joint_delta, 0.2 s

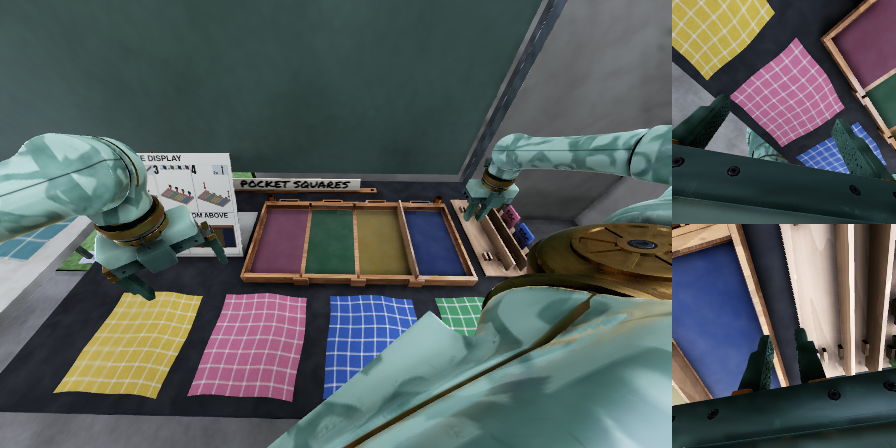R joints 66 100 -89 87 117 -72 41, 273 -647 898, 0 0 -100, -59 -81 0, 24. L joints 99 22 -92 102 127 -108 114, 440 52 1032, 0 0 -100, 0 -100 0, 110. Torso joints 350. Base. Head -35 48. Camera 126 -46 1384, 55 -38 -74, -58 -82 0

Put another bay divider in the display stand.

R554501441429530495421500 L499500500499499500500500 B500500500
